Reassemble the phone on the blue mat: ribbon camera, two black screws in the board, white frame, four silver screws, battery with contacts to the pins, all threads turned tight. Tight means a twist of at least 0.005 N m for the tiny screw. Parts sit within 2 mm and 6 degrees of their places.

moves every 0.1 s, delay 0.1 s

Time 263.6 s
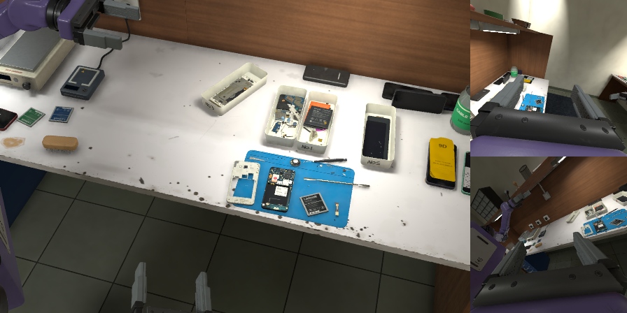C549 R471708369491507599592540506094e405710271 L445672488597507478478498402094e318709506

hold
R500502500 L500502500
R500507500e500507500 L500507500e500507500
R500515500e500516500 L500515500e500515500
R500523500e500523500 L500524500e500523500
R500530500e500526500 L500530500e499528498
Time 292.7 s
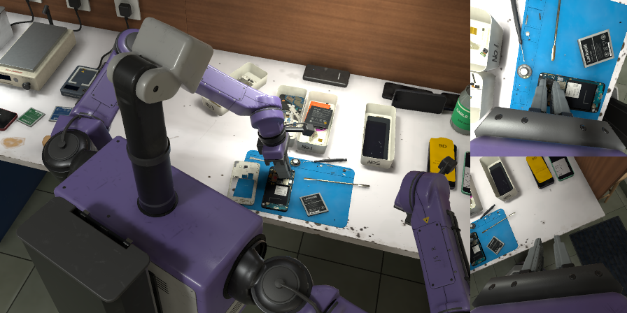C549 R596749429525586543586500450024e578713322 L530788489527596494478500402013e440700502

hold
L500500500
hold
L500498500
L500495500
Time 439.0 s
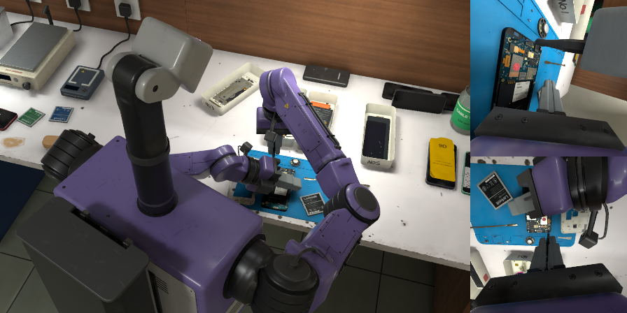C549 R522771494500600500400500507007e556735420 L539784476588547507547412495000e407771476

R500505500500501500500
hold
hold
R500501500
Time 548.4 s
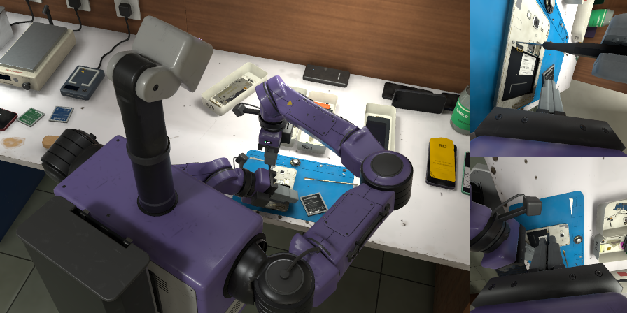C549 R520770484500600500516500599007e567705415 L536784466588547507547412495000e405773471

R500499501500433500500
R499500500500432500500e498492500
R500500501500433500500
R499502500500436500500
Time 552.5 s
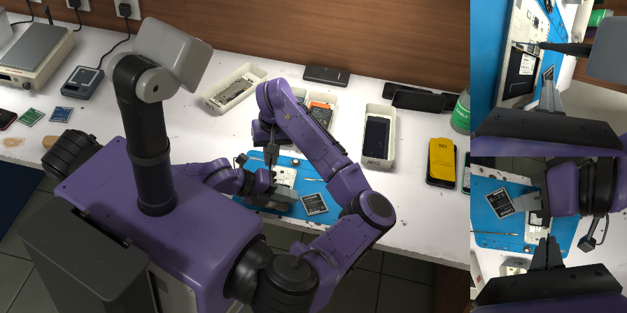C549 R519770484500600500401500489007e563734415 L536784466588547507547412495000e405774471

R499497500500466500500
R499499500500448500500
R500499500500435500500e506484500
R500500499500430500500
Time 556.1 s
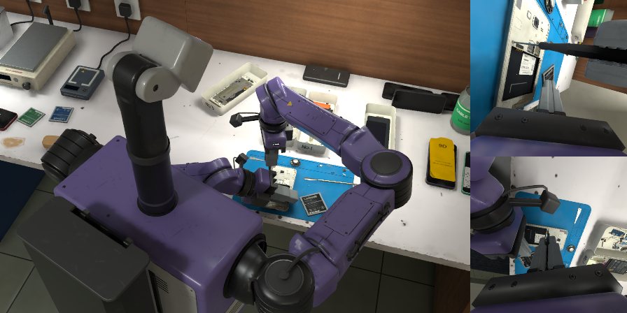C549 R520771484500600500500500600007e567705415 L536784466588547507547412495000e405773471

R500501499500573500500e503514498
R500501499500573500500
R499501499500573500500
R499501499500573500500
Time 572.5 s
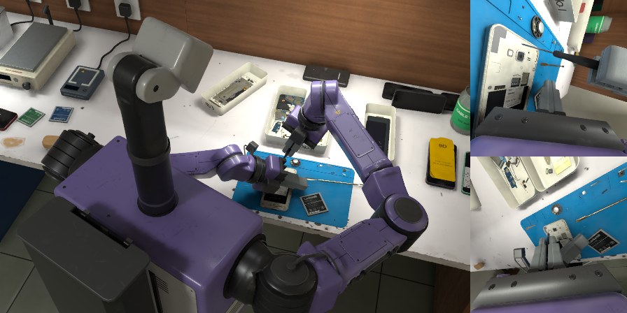C549 R532769492468594514584535458007e575725405 L543784477588547507547412495000e411771476

R518505507533443503500 L507500511
R516505507535444503500 L507500511
R515507505537446501500 L506499509
R512509503540448500500 L503500506
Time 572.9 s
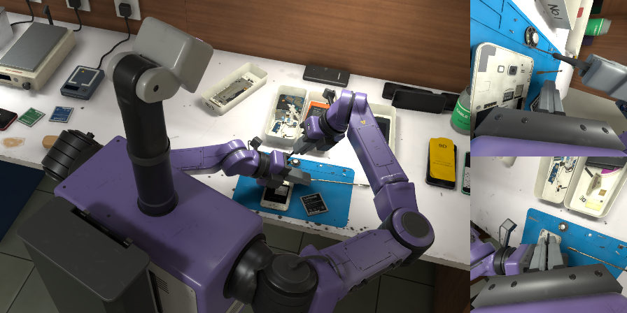C549 R538771494451585521585540535007e578729400 L545784481588547507547412495000e413770478

R511510501542450499500 L502500504
R509510500542454499500 L501500503
R507509500530468499500 L502500503
R504507502 L502500503
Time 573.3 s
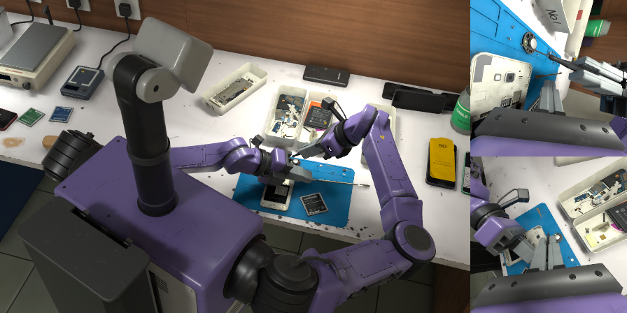C549 R542774495437573528547507588007e578734396 L546784483588547507547412495000e414769479

hold
hold
hold
hold
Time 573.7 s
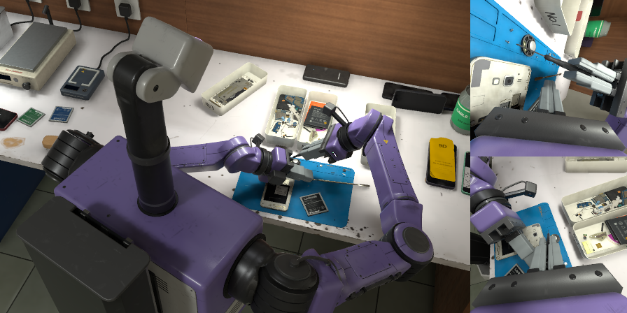C549 R543775495435571528540500592007e578736396 L547784483588547507547412494000e415769479

R501501500
R502503500
R502504500
R502505499
R501504499
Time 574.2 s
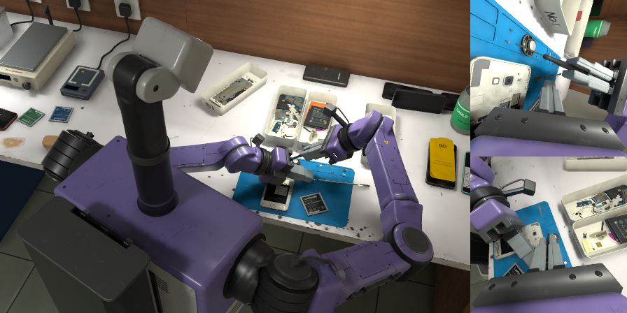C549 R543776495435571528540500592007e578736396 L547784483588547507547412495000e415769479

R500504500
hold
hold
R498500500
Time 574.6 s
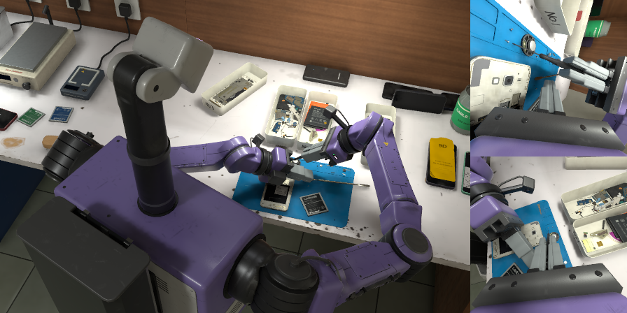C549 R543778495435571528540500592007e578736396 L547784483588547507547412495000e415769479

R498500500
R498500500
hold
R499499500
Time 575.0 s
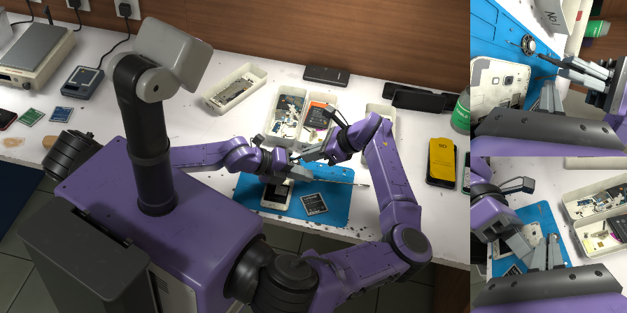C549 R543778495435571528540500592007e578736396 L547784483588547507547412495000e415769479

hold
R500497500
R500496500
R500495500
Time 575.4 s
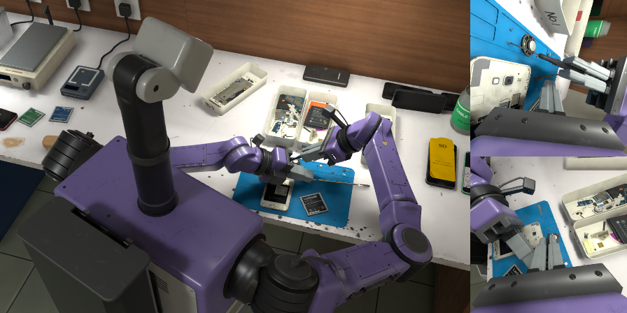C549 R543777495435571528540500592007e578736396 L547784483588547507547412495000e415769479

R500495500
hold
hold
hold
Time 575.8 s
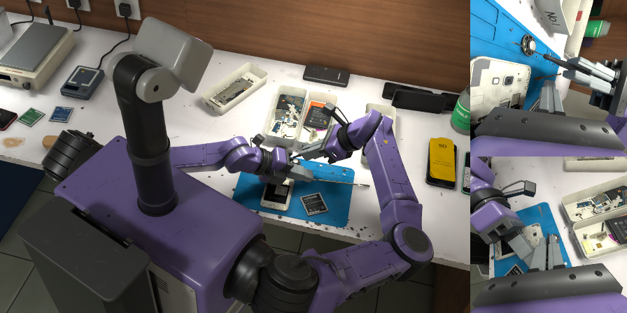C549 R543776495435571528540500592007e578736396 L547784483588547507547412495000e415769479

hold
hold
hold
hold
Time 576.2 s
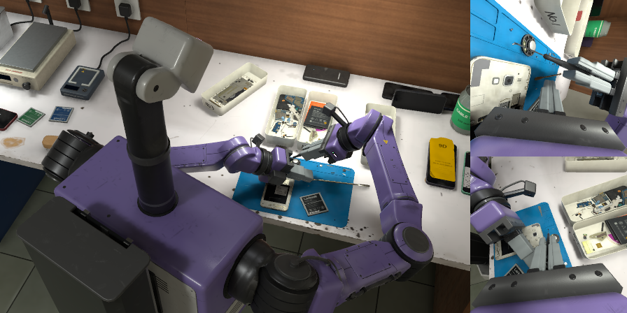C549 R543776495435571528540500592007e578736396 L547784483588547507547412495000e415769479

R498495496 L498500496
R496491491e504502492 L496500491
R493491481 L492500481
R489495472500499500500 L489500472
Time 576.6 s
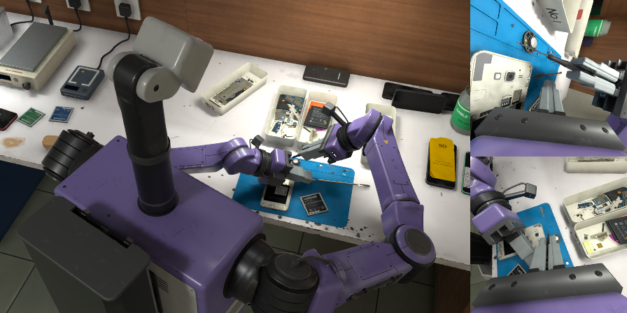C549 R542774494435571528540500592007e578735395 L546785481588547507547412495000e414770479

R487498466 L486499466
R485500463 L485500464
R484500463 L484500464
R484500463 L484500463
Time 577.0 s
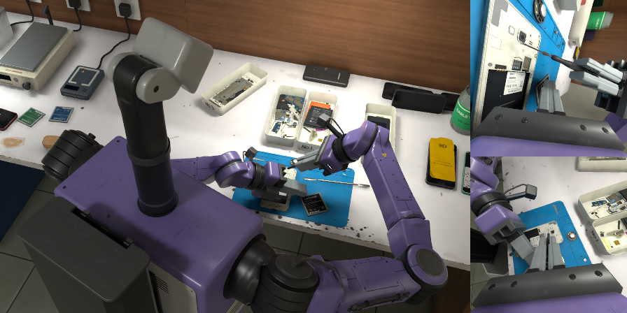C549 R537773482436571528540500592007e582737385 L541784470588547507547412494000e411773474

R485500463 L485500463
R485500463 L485500463
R485500464 L486500465e490509478
R486500466 L486500467
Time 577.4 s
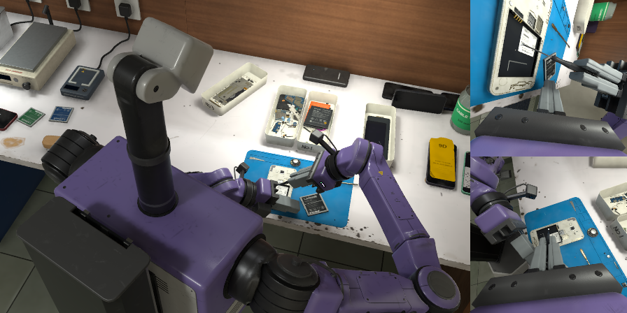C549 R532773469435571528540500592007e585737373 L536784457588547507547412494000e407776468

R489501472 L489500473
R492501480e500501482 L492499480
R496501489 L496500489
R498501496 L498500495
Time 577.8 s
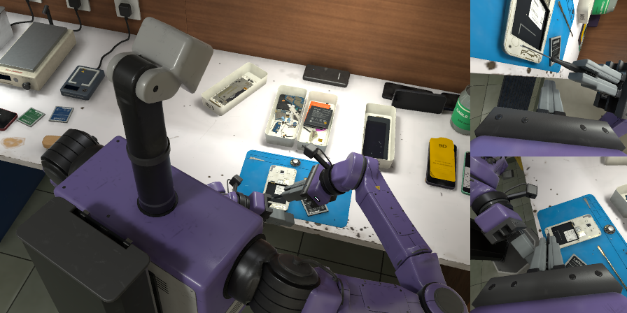C549 R528774460435571528540500592007e586736364 L532784448588547507547412494000e404778462

hold
hold
hold
hold
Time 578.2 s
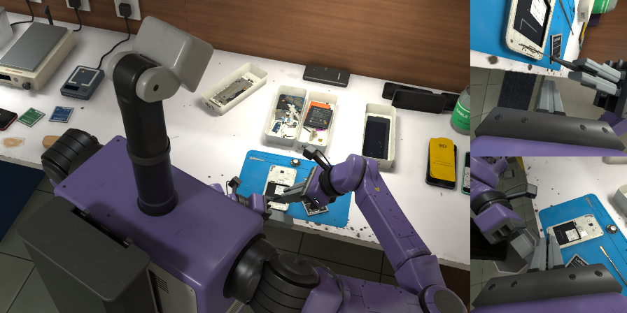C549 R528774459435571528539500592007e586737363 L531784447588547507547412495000e403778461

hold
hold
R499501500
R498502500
